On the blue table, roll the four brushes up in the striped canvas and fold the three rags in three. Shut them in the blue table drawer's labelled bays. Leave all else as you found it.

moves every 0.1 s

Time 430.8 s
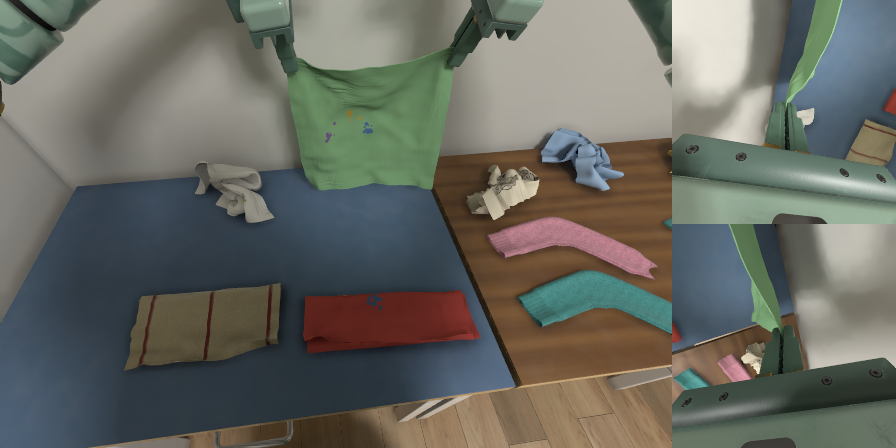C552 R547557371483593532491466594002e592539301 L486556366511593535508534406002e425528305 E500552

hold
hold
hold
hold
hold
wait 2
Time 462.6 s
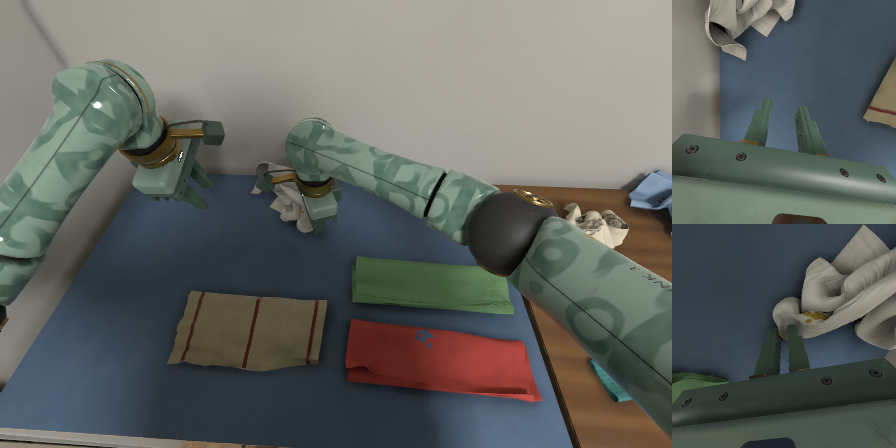C552 R493631348498600505468495595011e550570300 L445601344511596525491526404030e398581280 E500552

R501502499500500500497
hold
R501502499500500500497
hold
hold
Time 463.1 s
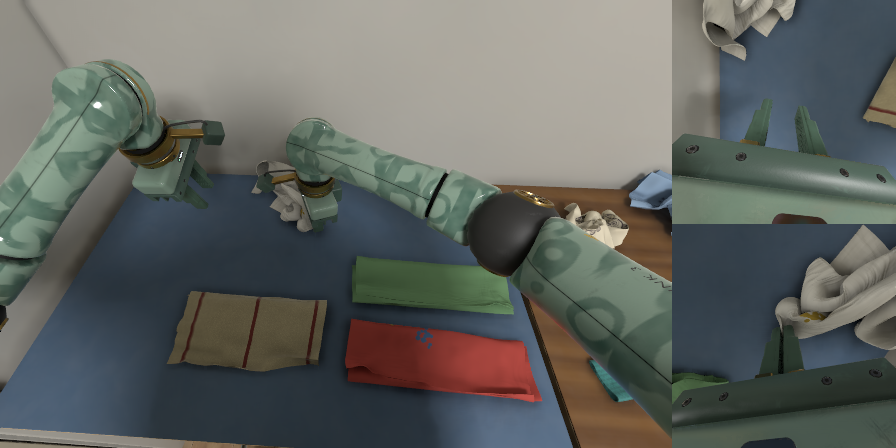C552 R493631348498600505468494595002e550570300 L445601344511596525491526404030e398581280 E500552

hold
hold
R501502499500500499506
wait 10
R501503499
hold
R501502499
hold
hold
R500495500500501500500 L500499499500500499530
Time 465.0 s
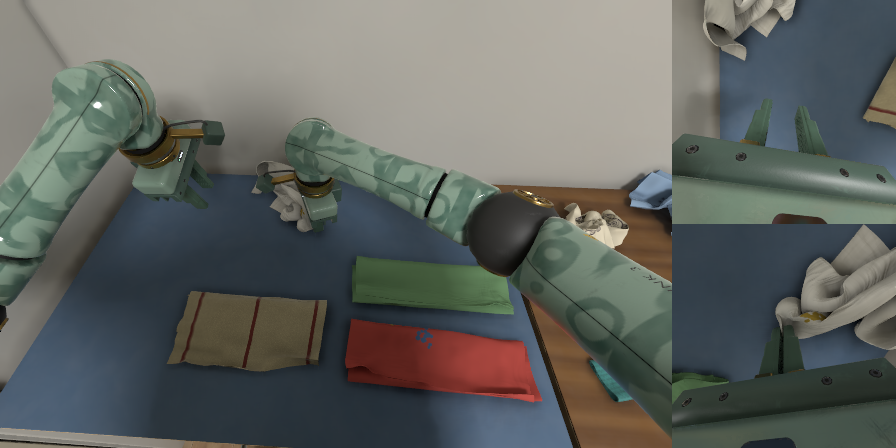C552 R493631348498600506468494595002e550570300 L445602344511596525491526404030e398581280 E500552

R500487500 L499498498499500499500
R499477501501501500500 L499497497498501498500
R498470501501502500500 L499497496498501497500
R498467501501502500500 L498497495498501496500
R498466502501502500500 L498497495498501496500
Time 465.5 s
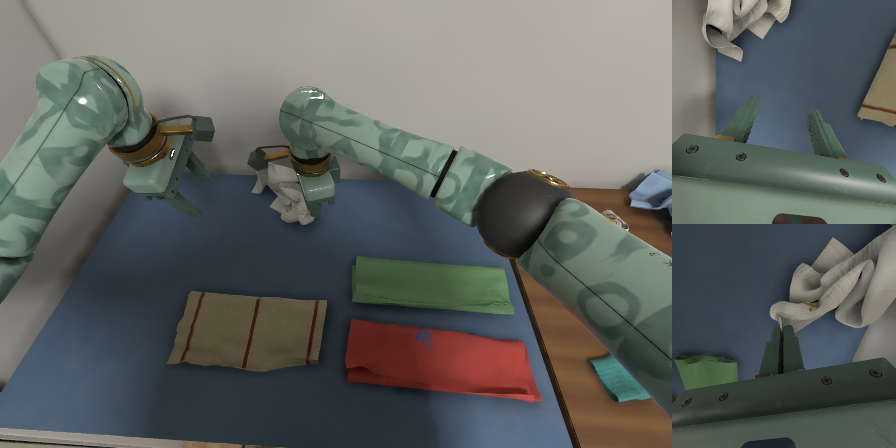C552 R492619349498600507471493595002e551564302 L445600343515596522492524403060e396580279 E500552

R498467502501502501500 L499497496498501496500
R498467501501501501500 L499497496498500497500
R499466501502502500500 L500497496498500496500
R500466501502502500500 L501497496499500495500
R500467501502503501500 L502497496498499494500
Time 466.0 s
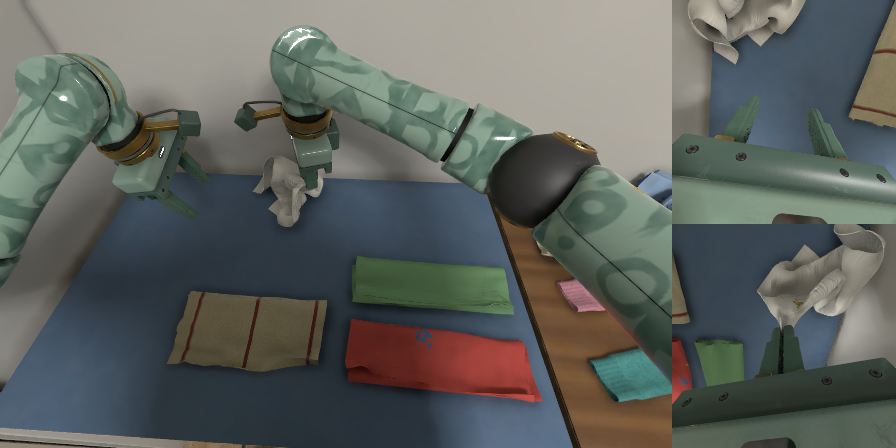C552 R492599350497599511475489596002e552555305 L445599340524595519493521402060e394580277 E500552

R500467500502503502500 L503496496498498493500
R501467500503503502500 L503496497498498492500
R502467500503503502500 L504496497498498491500
R502467500503504502500 L504496497498498491500e501506496
R502467500503504502500 L505496497498498491500
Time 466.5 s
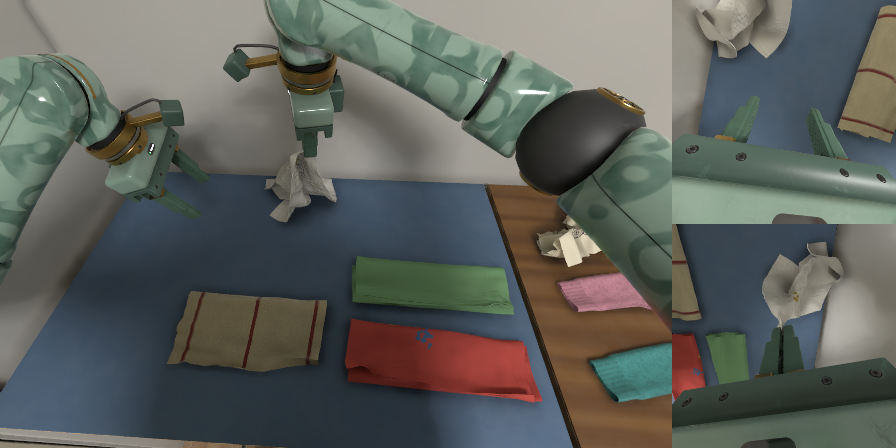C552 R492581351494598516482483597002e555545307 L446597339538591516500517401060e393581275 E500552

R502467500503503502500 L505496497498498492500
R502466500503503502500 L505496497498498492500
R503467500503503502500 L505496497498498492500
R504468500503504502500 L506496498498497491500
R507469499503504502500 L508496498498497491500
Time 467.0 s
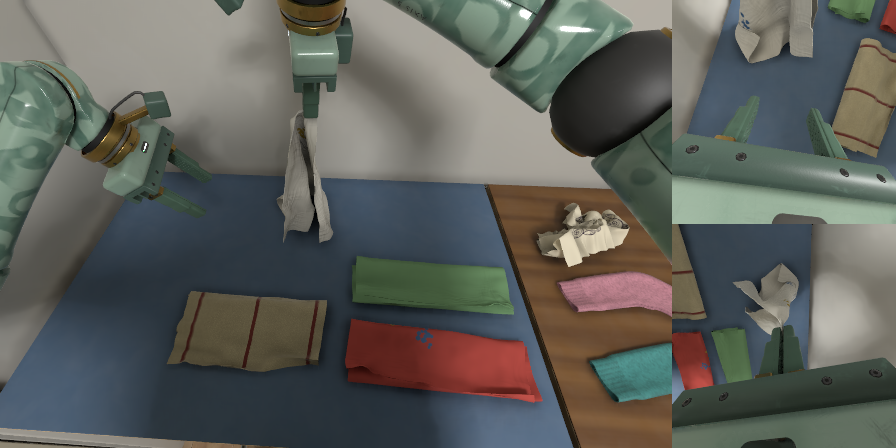C552 R494563351492597522489477597002e558534307 L449595338551585514507513401060e393583273 E500552

R509469497503503501500 L510496497498498491500
R512470496502504500500 L513495497498499489500
R514472496500505499500 L515495497499499487500
R517474495500505499500 L517495498499498486500e512516494
R520475494500504498500 L519494498500498486500
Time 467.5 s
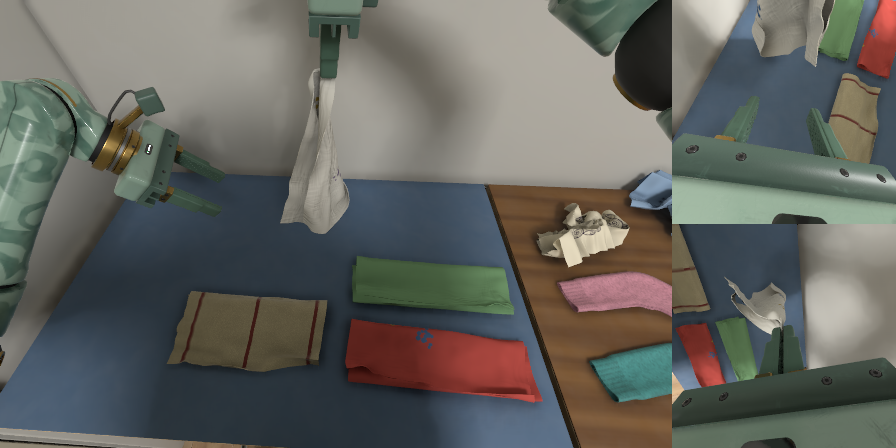C552 R501549349494597525496474597002e564523306 L457593337568572514512508401060e397589271 E500552

R522475493500504498500 L520494498500499486500
R522476492500505498500 L521494498500499486500
R523477492500505498500 L521495498499499485500
R523476492500505498500 L522495497499499485500
R524476492499505498500 L521494498500498486500
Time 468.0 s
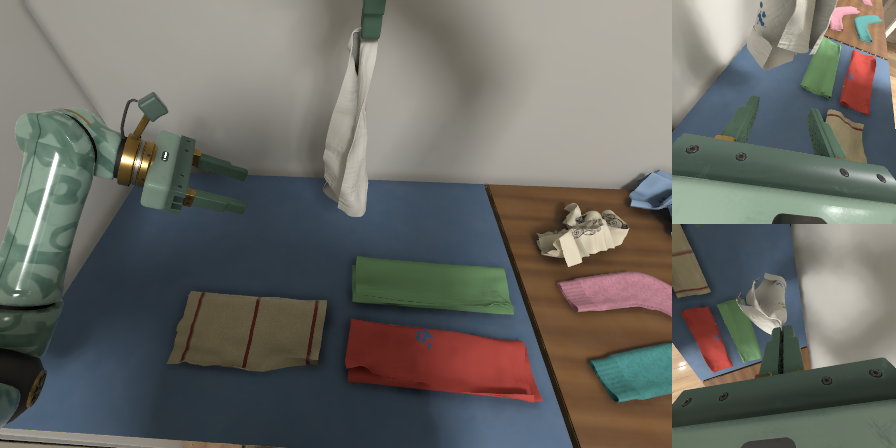C552 R513536345499597526504474597002e572511302 L468590336585551515516503401060e404597267 E500552

R522477492499505498500 L520494498500498486500e522517492
R518481494500504499500 L516495498500499489500
R513486496500503499500 L512497498500499492500
R507492498 L506498499
R502497499 L502499500500500498500
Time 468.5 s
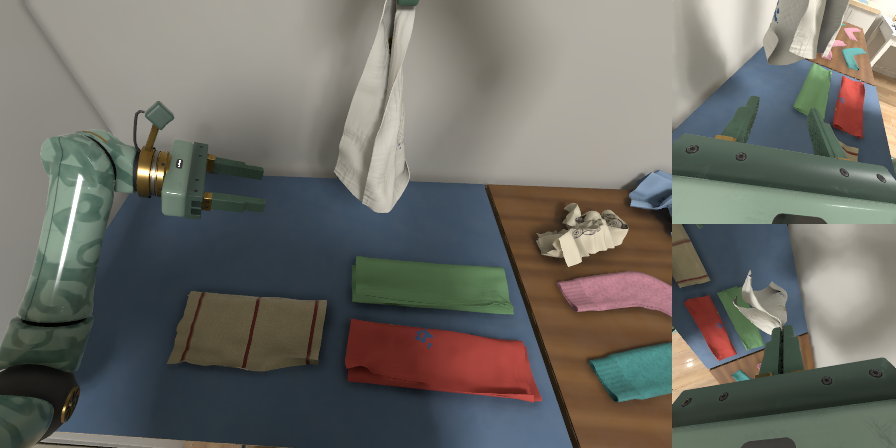C552 R520528343502597525509475596002e576504297 L475588335591538517518500402060e412603264 E500552

L500499500
hold
hold
hold
hold
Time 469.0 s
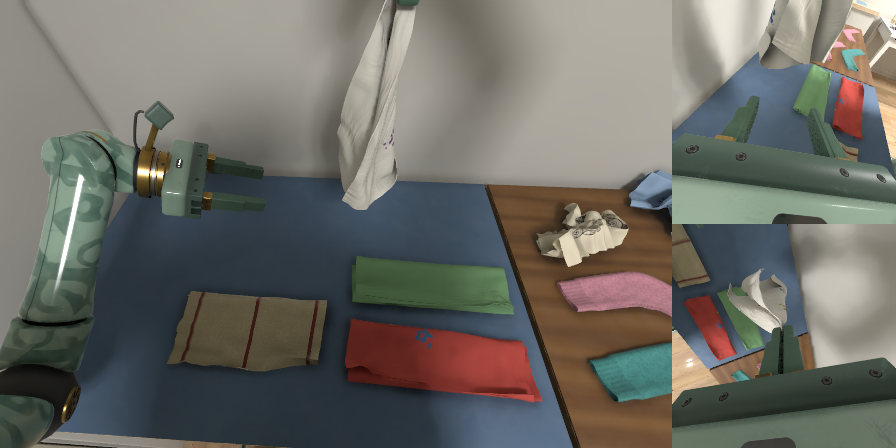C552 R520528343502597525509475596002e577504297 L475588335591537517518500402060e412603264 E500552

hold
hold
hold
hold
hold
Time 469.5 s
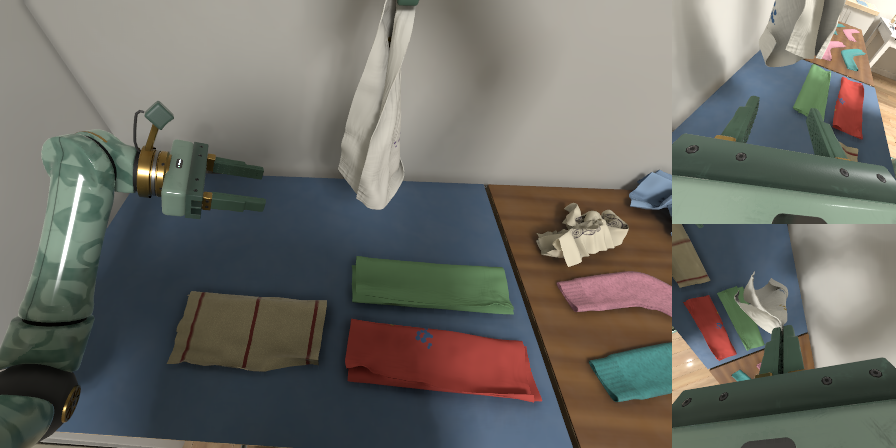C552 R520528343502597525508475596002e577504297 L475588335591537517518500402060e412603264 E500552

hold
hold
hold
hold
hold
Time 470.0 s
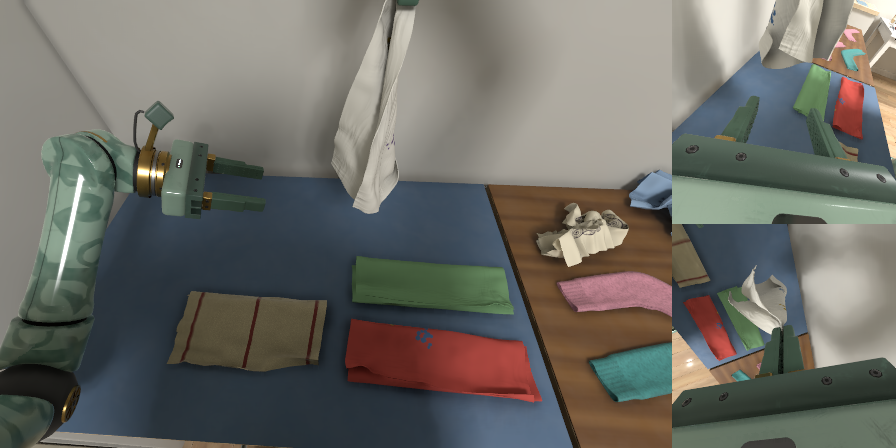C552 R520528343502597525508475596002e577504297 L475588335591537517518500402060e412603264 E500552

hold
hold
hold
hold
hold
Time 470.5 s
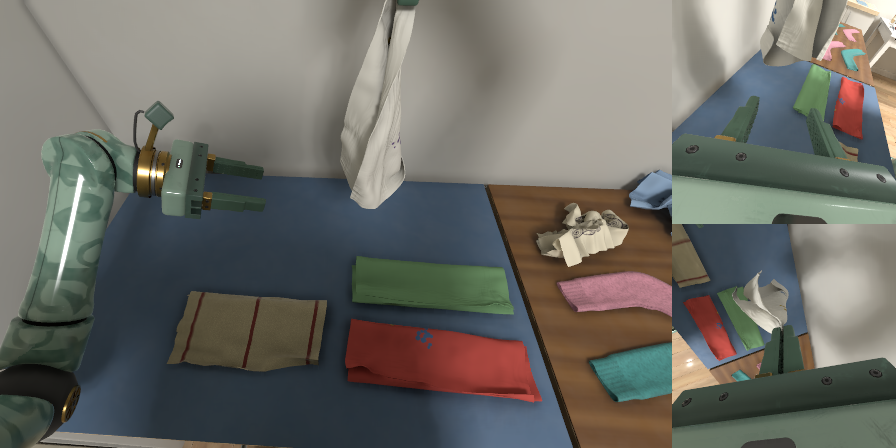C552 R520528343502597525508475596002e577504297 L475588335591537517518500402060e412603264 E500552

hold
hold
hold
hold
hold
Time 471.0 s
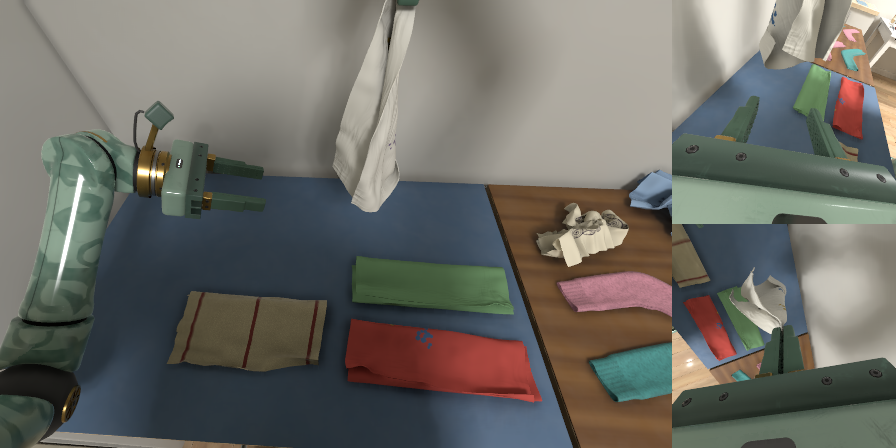C552 R520528343502597525508475596002e577504297 L475588335591537517518500402060e412603264 E500552

hold
hold
hold
hold
hold
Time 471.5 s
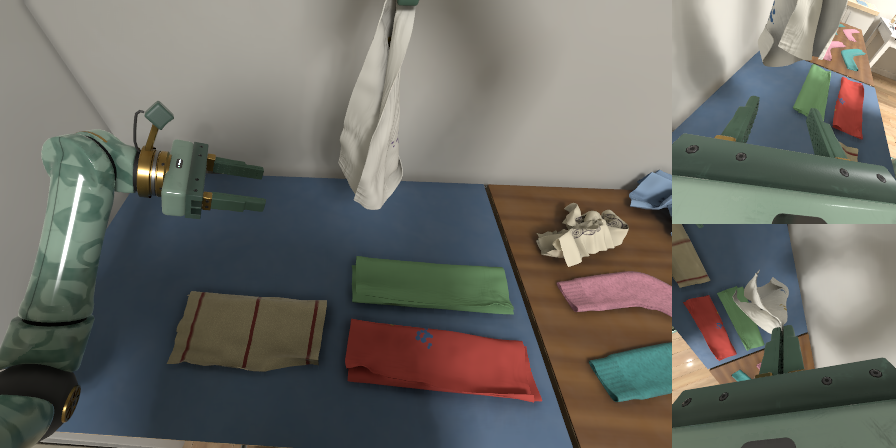C552 R520528343502597525508475596002e577504297 L475588335591537517518500402060e412603264 E500552

hold
hold
hold
hold
hold
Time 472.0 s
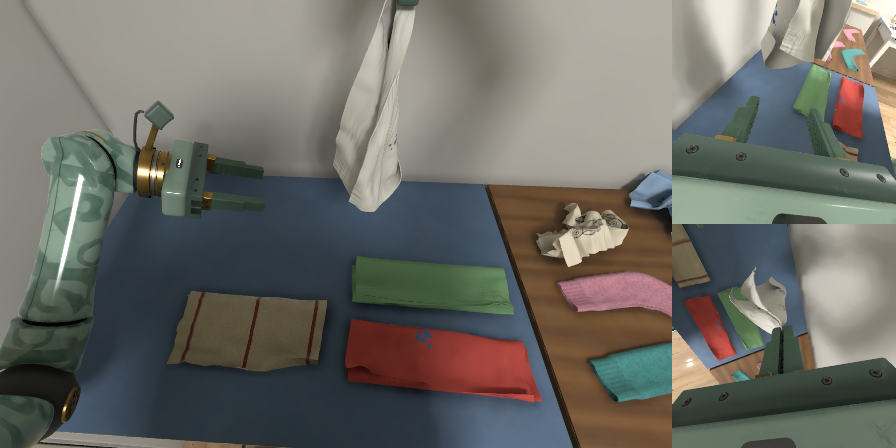C552 R520528343502597525508475596002e577504297 L475588335591537517518500402060e412603264 E500552

hold
hold
hold
hold
hold
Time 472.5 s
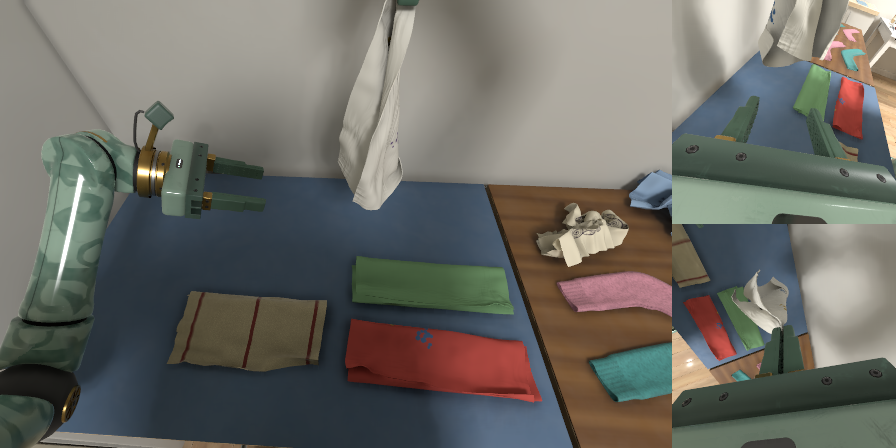C552 R520528343502597525508475596002e577504297 L475588335591537517518500402060e412603264 E500552

hold
hold
hold
hold
hold
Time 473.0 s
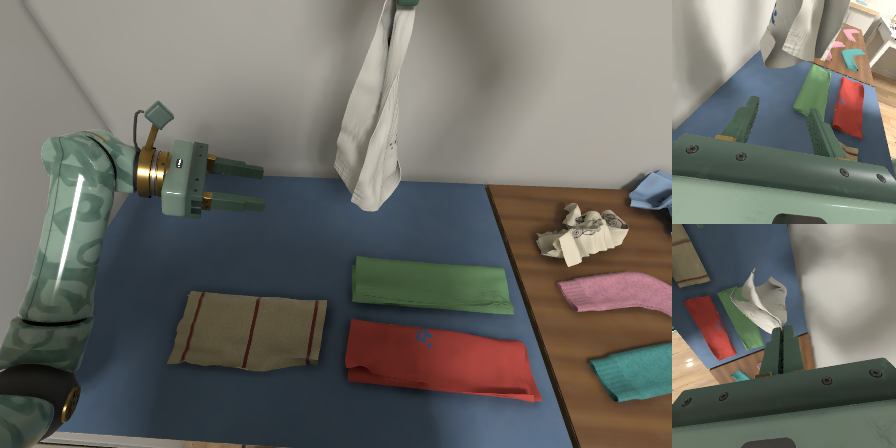C552 R520528343502597525508475596002e577504297 L475588335591537517518500402060e412603264 E500552

hold
hold
hold
hold
hold
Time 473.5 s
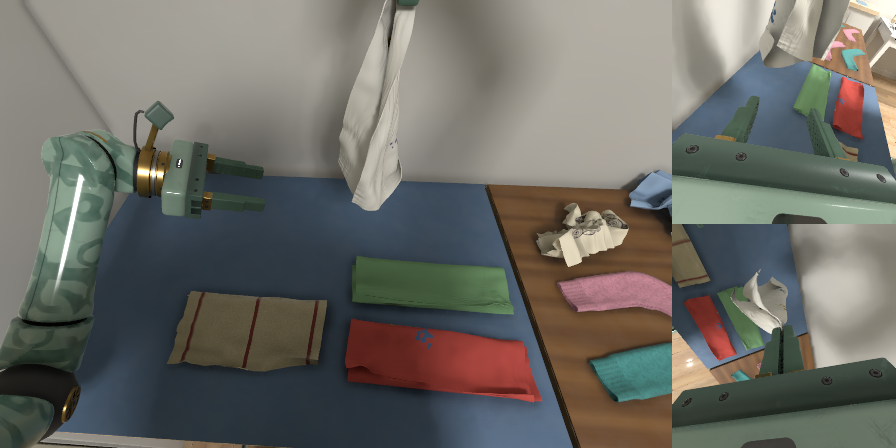C552 R520528343502597525508475596002e577504297 L475588335591537517518500402060e412603264 E500552

hold
hold
hold
hold
hold
